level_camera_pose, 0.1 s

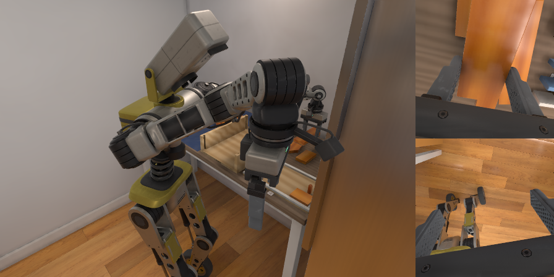R 90 320 341, 0 100 0, -43 0 -90, 110. L 489 636 1122, 0 100 0, -64 0 77, 55. Base. Camera 748, -2 50 87, 100 4 0
R523580335500600500457500410110 L622659531500600500436500577055 B500500500

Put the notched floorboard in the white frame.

L622659530500600500436500577046 B472499519
